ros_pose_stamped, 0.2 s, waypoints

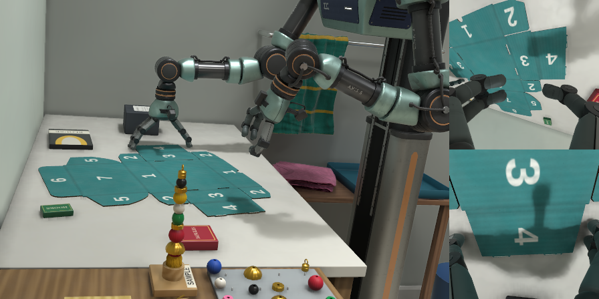R 521 -232 809, 0 0 -100, 98 22 0, 126, tips 0 -91 135, 12 90 136, -12 90 136. L 383 201 946, 30 -31 -90, 9 95 -30, 46, tips 0 32 130, 12 -30 130, -12 -30 130. Base. Camera 759 1385 1270, -25 -93 -27, -97 23 11
right_pose: {position: {x: 0.5208, y: -0.2321, z: 0.8087}, orientation: {x: 0.624, y: 0.781, z: 0.001, w: 0.001}}
right_gripper: {position: 0.1261}
right_thumb: {thumb_x: 0.0000, thumb_y: -0.0912, thumb_z: 0.1352}
right_index: {index_x: 0.0115, index_y: 0.0901, index_z: 0.1360}
right_middle: {middle_x: -0.0115, middle_y: 0.0901, middle_z: 0.1360}
left_pose: {position: {x: 0.3833, y: 0.2009, z: 0.9455}, orientation: {x: 0.024, y: 0.975, z: -0.155, w: 0.156}}
left_gripper: {position: 0.0458}
left_thumb: {thumb_x: 0.0000, thumb_y: 0.0324, thumb_z: 0.1298}
left_index: {index_x: 0.0115, index_y: -0.0304, index_z: 0.1302}
left_middle: {middle_x: -0.0115, middle_y: -0.0304, middle_z: 0.1302}
base: {forward: 0.0000, left: 0.0000, turn_left: 0.000}

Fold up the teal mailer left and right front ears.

right_pose: {position: {x: 0.5206, y: -0.2328, z: 0.8067}, orientation: {x: 0.624, y: 0.781, z: 0.002, w: 0.001}}
right_thumb: {thumb_x: 0.0000, thumb_y: -0.0910, thumb_z: 0.1351}
right_index: {index_x: 0.0115, index_y: 0.0901, index_z: 0.1361}
right_middle: {middle_x: -0.0115, middle_y: 0.0901, middle_z: 0.1361}
left_pose: {position: {x: 0.3829, y: 0.2010, z: 0.9455}, orientation: {x: 0.024, y: 0.975, z: -0.155, w: 0.155}}
left_gripper: {position: 0.0461}
left_thumb: {thumb_x: 0.0000, thumb_y: 0.0325, thumb_z: 0.1296}
left_index: {index_x: 0.0115, index_y: -0.0307, index_z: 0.1303}
left_middle: {middle_x: -0.0115, middle_y: -0.0307, middle_z: 0.1303}
base: {forward: 0.0001, left: -0.0001, turn_left: 0.000}
